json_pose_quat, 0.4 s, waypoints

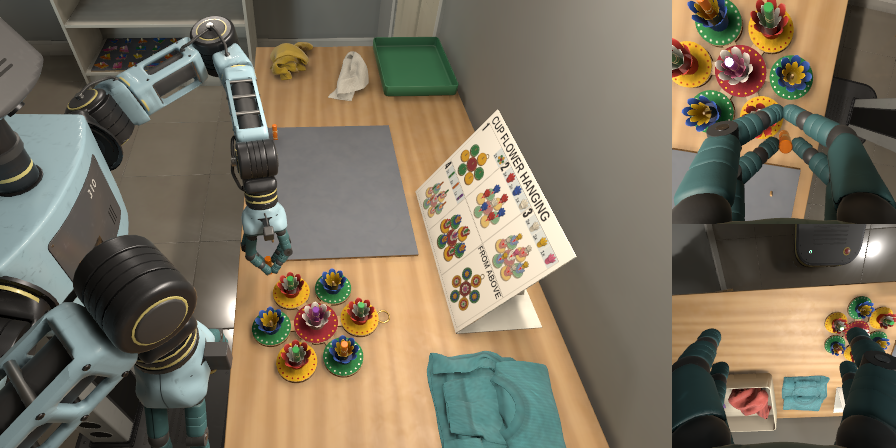R 353 -300 363, 0 0 -100, 0 100 0, 112, tips 19 -66 131, 19 66 131, -19 66 131, -19 -66 131. L 391 46 135, 5 -35 -93, -98 -22 3, 0, tips 19 6 130, 19 -7 130, -19 -11 131, -19 15 131. Base. Camera 491 -485 881, 4 65 -76, 100 -2 3
{"right": {"position": [0.353, -0.300, 0.363], "rotation": [0.001, 0.000, -1.000, 0.001], "gripper": 0.112, "thumb": [0.019, -0.066, 0.131], "index": [0.019, 0.066, 0.131], "middle": [-0.019, 0.066, 0.131], "ring": [-0.019, -0.066, 0.131]}, "left": {"position": [0.391, 0.046, 0.135], "rotation": [0.124, 0.769, -0.614, 0.132], "gripper": 0.000, "thumb": [0.019, 0.006, 0.130], "index": [0.019, -0.007, 0.130], "middle": [-0.019, -0.011, 0.131], "ring": [-0.019, 0.015, 0.131]}, "base": [0.000, 0.000, 0.000]}

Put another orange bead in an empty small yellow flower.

{"right": {"position": [0.353, -0.301, 0.362]}, "left": {"position": [0.393, -0.042, 0.110], "rotation": [0.139, 0.734, -0.652, 0.128], "thumb": [0.019, 0.004, 0.130], "index": [0.019, -0.004, 0.129], "middle": [-0.019, -0.006, 0.129], "ring": [-0.019, 0.010, 0.129]}}
